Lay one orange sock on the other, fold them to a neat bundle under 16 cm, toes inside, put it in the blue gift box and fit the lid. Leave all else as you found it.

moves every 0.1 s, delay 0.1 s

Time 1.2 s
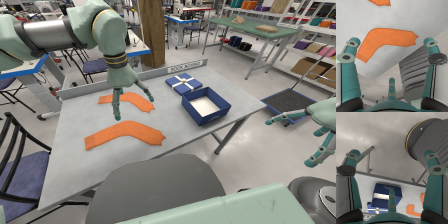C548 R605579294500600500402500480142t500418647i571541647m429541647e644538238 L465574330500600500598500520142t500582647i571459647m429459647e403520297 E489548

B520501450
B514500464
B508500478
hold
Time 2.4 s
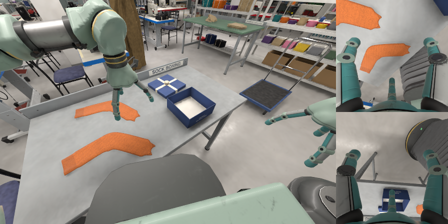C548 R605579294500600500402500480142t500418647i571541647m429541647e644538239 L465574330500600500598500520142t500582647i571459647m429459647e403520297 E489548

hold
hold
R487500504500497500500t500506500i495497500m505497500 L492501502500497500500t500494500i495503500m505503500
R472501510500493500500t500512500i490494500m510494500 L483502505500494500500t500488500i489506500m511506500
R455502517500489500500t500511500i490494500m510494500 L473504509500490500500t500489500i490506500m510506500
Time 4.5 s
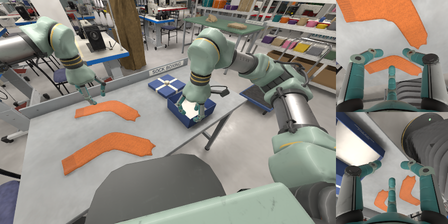C548 R518586329500600499441500419044t500466646i524514646m476514646e585548330 L413584350500600500562500578043t500535646i523487646m477487646e384530285 E489548

R438504525501485500500t500508498i492495497m508495497 L463506513500485500500t500492498i492505497m508504497
R438504524501485501500t500516495i484491492m516491492 L463506513500486501500t500484495i484509492m515509492
R438504524500485501500t500500501i505503501m495503501 L463507512500486501500t500500501i505497502m495497502
R438505524500485501500 L464507512501486501500
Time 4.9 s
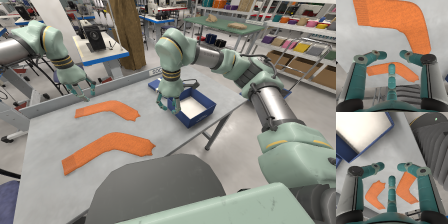C548 R497588338500600499456500410018t500478643i513507641m487507641e564546334 L400587354500600499548501588018t500522643i512493642m487493641e385532286 E489548

R439507524501485501500 L464509513501486500500
R440512524501485501500 L465514513501486501500i506497501m494497501
R442518523501485501500i502501501m498501501 L466519512502486501500i502499500
R444525523501486501500 L468526511502487502500
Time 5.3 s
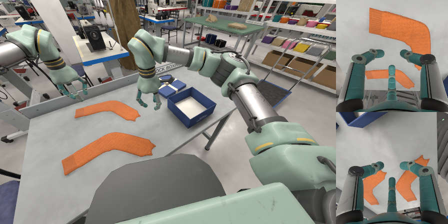C548 R478591346500600499471500404043t500470647i526515646m474515646e544544334 L389591359500600500534500594043t500530647i525485647m475485647e386535288 E489548

R447531521501487501500e440517489 L469531510503487502500
R450536520501487501500e440523486 L471536510503488502500
R454538519501488501500 L473538509503489502500
R462535515501490501500 L478533507503491502500
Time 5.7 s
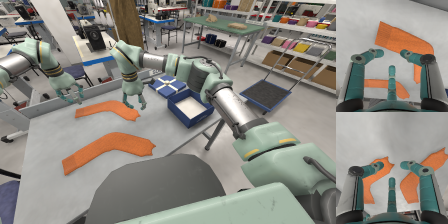C548 R459602353500600499486499401044t500470647i526515647m474515647e524551330 L378603363498600503520498598043t500530647i526485647m474485646e388544291 E489548

R472527511501493501500 L484526505503493502500
R484516506 L491514502502496501500
L497505500
hold
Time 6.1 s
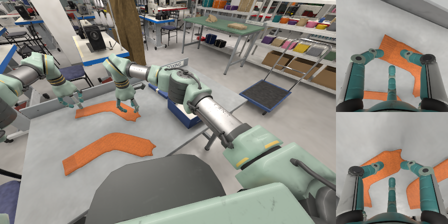C548 R450612357500600500494500400044t500470647i526515647m474515647e513554325 L372612365497600505512496599043t500530647i526485647m474485646e390549293 E489548

R502499499500500500500
hold
hold
hold
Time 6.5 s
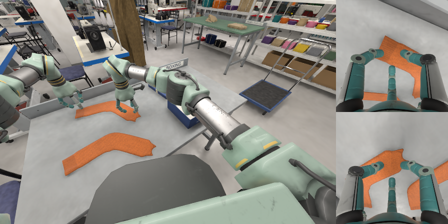C548 R450612357500600500494500400044t500470647i526515647m474515647e513554325 L372612365497600505512496599043t500530647i526485647m474485646e390549293 E489548

hold
hold
R503497498 L503497496
R503497497 L504496496
R503497497
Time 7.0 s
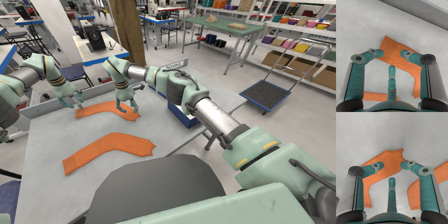C548 R450612357500600500494500400044t500470647i526515647m474515647e513554325 L372612365497600505512496599043t500530647i526485647m474485646e389549292 E489548

hold
hold
R502507497 L502507496498499499500
R502517496500499500500 L502516494497499498500
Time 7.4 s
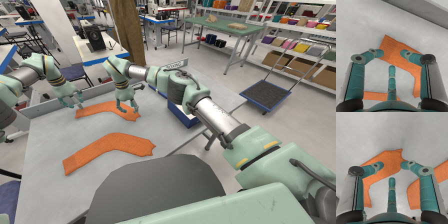C548 R450611357500600500494500400044t500470647i526515647m474515647e514555325 L373611365497600505512496599043t500530647i526485647m474485646e389549292 E489548

R502524495 L502524493496500498500
R501526496 L501525494497500498500
R501522497 L502522495
R502517497 L502517496499500499500
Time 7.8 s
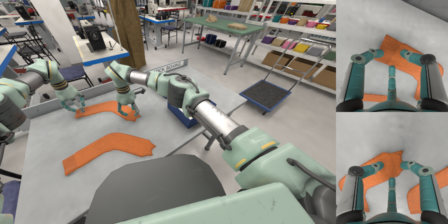C548 R450620356500600500495500400044t500470647i526515647m474515647e514560325 L373620363500600500511500599043t500530647i526485647m474485646e392554294 E489548

R502509498 L502509497
hold
hold
hold
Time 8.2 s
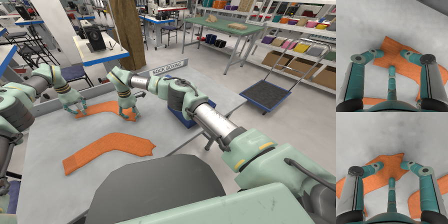C548 R450623356500600500495500400044t500470647i526515647m474515647e514562325 L372623363500600500512500599043t500530647i526485646m474485646e393555296 E489548

hold
L502501497
hold
R502502498 Lm500499501
Li501499501
Rt500504500i496498500m504498500 Lt500496500i497501501m503501501
R502501499500500500500t500505500i495497500 L502502497t500495500i496502500m504502500
Rt500505500m504498500 Lt500495500m505503500
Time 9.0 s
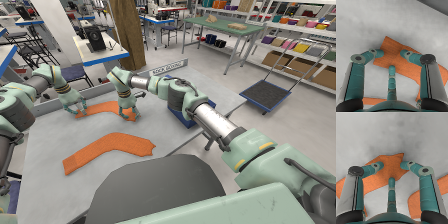C548 R450623356500600500495500400041t500472647i525514647m475514646e514562325 L372622363500600500511500599041t500528647i525486647m475486647e393555296 E489548

R502502499t500505500i495497500m504498500 Lt500495500i496502500m505503500
Rt500505500i495497500m504498500 L501501498t500495500i496502500m504503500
Rt500505500i495497500m504498500 Lt500495500m504503500
Rt500505500i495497500m504498500 Lt500495500i496502500m504502500
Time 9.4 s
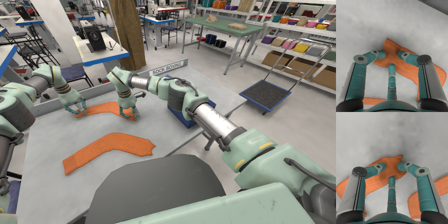C548 R450623356500600500495500400027t500479647i518510647m480511646e514562325 L372623364500600500512500599028t500521647i520488646m481489647e393556296 E489548

Rt500505500i495497500m504498500 L502502497t500495500m504502500
Rt500505500i496497500 Lt500495500i497502501m504502500
Rt500505500i496497500m504498500 L501501497t500495500i497502501m504502500
R501501499t500504500i495498500 Lt500495500i497502500m504502500
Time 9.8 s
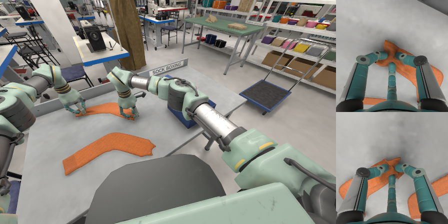C548 R450623356500600500495500400018t500484646i513508647m483509646e514562325 L372623363500600500512500599019t500516647i517490646m485491646e393555296 E489548

Rt500505500i495498500m504498500 Lt500495500i496502500m504502500
Rt500505500i495497500m504498500 Lt500495500i496502500m504502500
R502502498t500505500i495497500 L502501497t500495500m504502500
Rt500505500i495497499m504498500 Lt500495500i496502500m504502500
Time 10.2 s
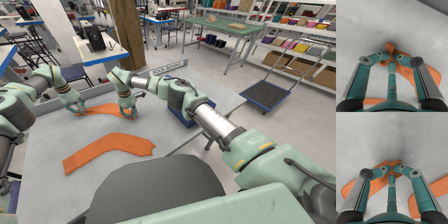C548 R450622356500600500495500400009t500489647i509505647m486508647e514562325 L372622363500600500512500599009t500509647i512493646m489493647e393555296 E489548

Rt500506500m505498500 Lt500494500i496502500m505503500
R502502499t500501499i499499499m505497500 Lt500497499i496503500
Rm506497500 L501501497t500499499i495503500m506504499
Rm506496499 Li494504499m502502498
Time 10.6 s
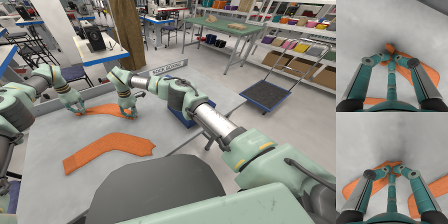C548 R450622356500600501495501400006t500490648i509506648m489506648e514562325 L372622364500600500512500599006t500508648i511493648m490494648e393555296 E489548

R502502499t500509496i491494495m508496495 Lt500492496i493505496m508505495
Rt500519491i478488486m520489486 Lt500481490i482511487m520511486
Rt500527483i469482474m529484475 L502501498t500473483i472517476m529517476
Rt500528482i467481471m532482473 Lt500471480i469519472m532519471
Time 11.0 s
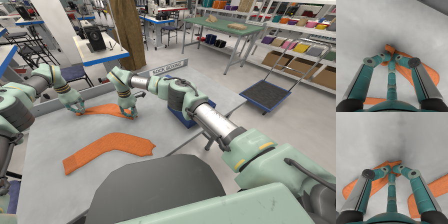C548 R450622356500600500495500400004t500491647i508505647m490506647e514562325 L372622363500600500512500599003t500508647i508494647m492494647e393555296 E489548

Li470519473m531520472
Rm531482473
Rt500527482
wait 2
R503488497 L502487495
R504474495499499500500 L503474492
R506459492500498500500 L505460487500498501500
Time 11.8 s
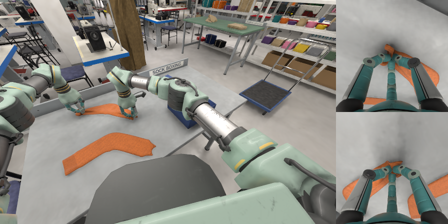C548 R450620355500600500495500400003t500492647i508505647m491506647e515560325 L373620362500600500512500599002t500507647i508494646m493494646e391553294 E489548

R508452488500497500500 L508452481500497500500
R510451482500496500500 L511451473500495500500
R512455479499495499500 L513454469499495500500
R512463478499495499500 L513463468499495500500
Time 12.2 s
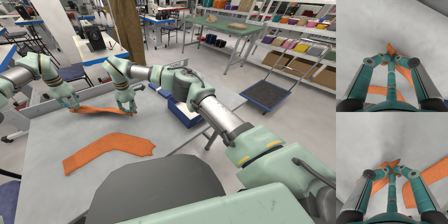C548 R452606352500600500499500400003t500492647i508505647m491506647e520550328 L375606357500600500508500600002t500507647i508494646m493494646e381543284 E489548

R511471481499495500500 L512471472499495500500
R508482487 L508482481
hold
hold
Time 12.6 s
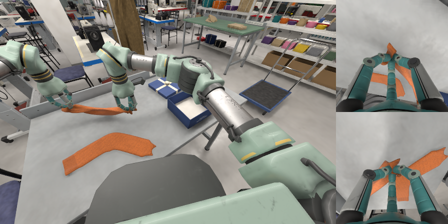C548 R455597346500600500504500400003t500492647i508505647m491506647e524545330 L378597349499600500503500600002t500507647i508494646m493494646e376538278 E489548

hold
hold
hold
L501498499
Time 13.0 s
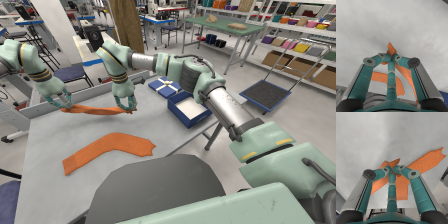C548 R455597346500600499504499400003t500492647i508505647m491506647e524545330 L378597348500600499503501600002t500507647i508494646m493494646e377538278 E489548

hold
L500498500
hold
hold
hold
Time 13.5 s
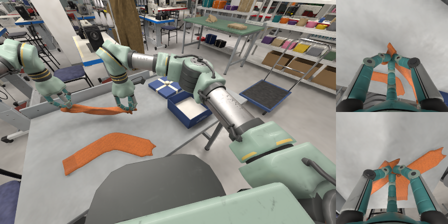C548 R455597346500600499504499400003t500492647i508505647m491506647e524545330 L378597349500600499503501600002t500507647i508494646m493494646e377538278 E489548

hold
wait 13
R507499494501498500500 L507499488500498500500
R512499489501496500500 L513499476500496500500
R519499482500493500500e519506506 L520499461500493500500
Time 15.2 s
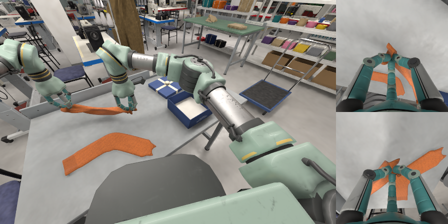C548 R456597345500600500505500400003t500492647i508505647m491506647e526545330 L379597347500600499502501600002t500507647i508494646m493494646e375538275 E489548

R523499478500492500500e522508507 L524498453500492500500
R525499476500491500500 L526499448500491500500
R526500476500491500500 L526499447500491500500
R524503475499491500500 L525502448500491500500
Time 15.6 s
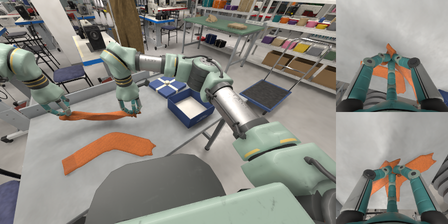C548 R463596338500600500515500401003t500492647i508506647m490506647e534547333 L386596332499600500492500600002t500507647i508494646m493494646e367539262 E489548

R523507474499492500500 L523506450500492499500
R519513473499494499500 L520513454499494499500
R516518473500496499500 L516518459499496499500
R512523473 L512523464
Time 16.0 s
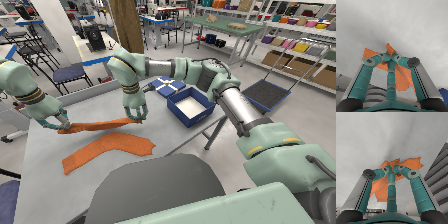C548 R470600330500600500523500403003t500492647i508506647m490506647e540551334 L394600316500600500484500599001t500507647i508494646m493494646e362543252 E489548

R509526473500499500500 L509526469
R508527473 L508527472500499500500
R507526474 L508526474
R505522475 L508522475
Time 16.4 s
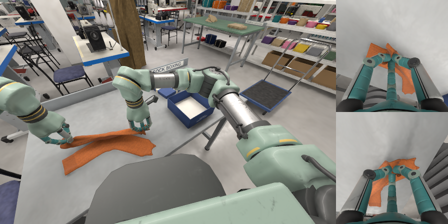C548 R473609321500600500525500403003t500492647i508506647m490506647e542558334 L397609305500600500482500598001t500507647i508494646m493494646e360548245 E489548

R503518476 L509518477
R502515477 L509514479
R501512478 L510512480
R501511480 L509511481
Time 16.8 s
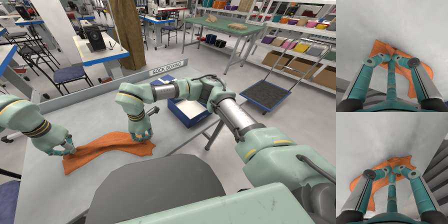C548 R474615313500600500525500403003t500492647i508506647m490506647e540564334 L399615298500600500482500598001t500507647i508494646m493494646e358551241 E489548

R501509482 L509509483
R501506487 L506506488
R501503493
hold
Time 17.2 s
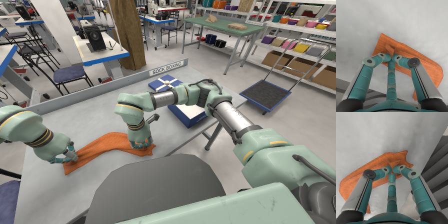C548 R474619308500600500525500403003t500492647i508506647m490506647e539566333 L402619293500600500482500598001t500507647i508494646m493494646e358552238 E489548

hold
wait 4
R500499500 L501499500
hold
hold
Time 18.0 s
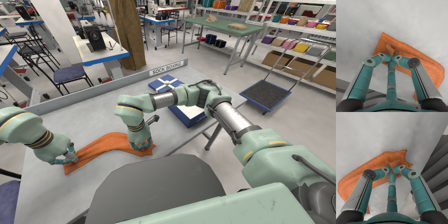C548 R474619308500600500525500403003t500492647i508506647m490506647e538567333 L402619293500600500482500598001t500507647i508494646m493494646e358552238 E489548

hold
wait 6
R502498499t500521486i473483477m527484478 L500497499t500478485i475516478m526517478
R503497499t500497497i495496493m505497493 Lt500502496i496504494m503504494
R503496499t500471501i524513500m477513500 L500496498t500525500i524488500m475487500
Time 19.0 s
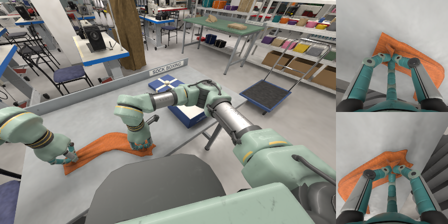C548 R474619308500600500525500403005t500490645i508505645m490505645e539566333 L401619293500600500482500598004t500510646i509495645m492495645e358552238 E489548

R503496499t500465501i534519500m467519500 L500496498t500537501i534481501m465481501
R502496499t500464500i537521501m465521501 L500496498t500535501i534480502m465480502
R502496499t500481499i520511500m482511500 L500496498t500521499i519489500m481489500
R502495499t500493499i507504499 L500495498t500508499i506496499
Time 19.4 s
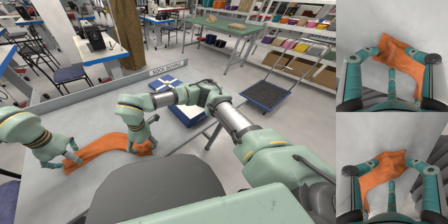C548 R474618308500600500525500403082t500452646i542524647m457525646e539566333 L401618292500600500482500598079t500547647i541476647m459476647e358552238 E489548

R502492499t500499500m500500501 L500491499
R501480499i499500500m501499500 L501479499
R502467500500499500500e498482502 L501465500
R509454501500497500500t500506500i493496500m506496499 L497451501
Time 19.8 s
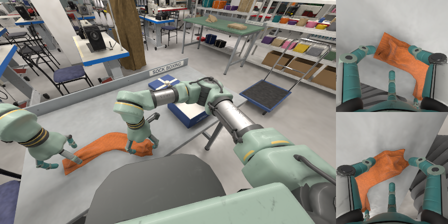C548 R474612308500600500525500403082t500451646i543525646m458524647e539562334 L401612292500600500482500598082t500549646i542475646m457475646e358550237 E489548

R520451503500495500500t500503500i497498500m503499500 L492444503
R538460507500491500500t500506499i493496499m507496499 L483448504
R553475509500488500500t500514498i484491497m517490497 L476457505
R564487511500486500500t500502500i497498500m503498500 L470467505
